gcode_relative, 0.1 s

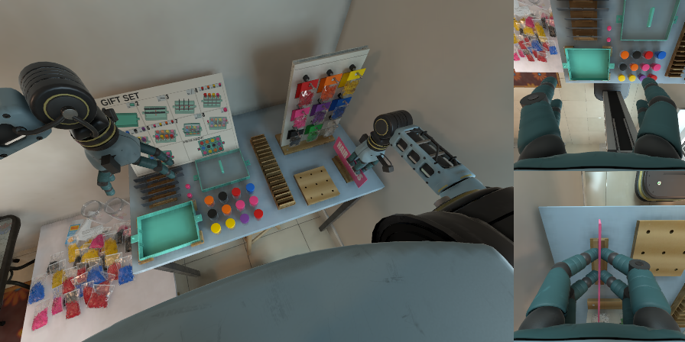R 363 -490 86, 0 0 -100, 0 100 0, 0, tips 19 -6 131, 19 7 131, -19 6 131, -19 -7 130. L 414 155 312, 0 0 -100, 0 -100 0, 112, tips 19 66 131, 19 -66 131, -19 -66 131, -19 66 131. Base. Camera 116 -23 722, 47 -16 -87, -32 -95 0

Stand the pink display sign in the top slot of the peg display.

T1 G91 G1 X2.1 Y1.0 Z21.2 A0.1 B0.2 C-1.7 S0.0
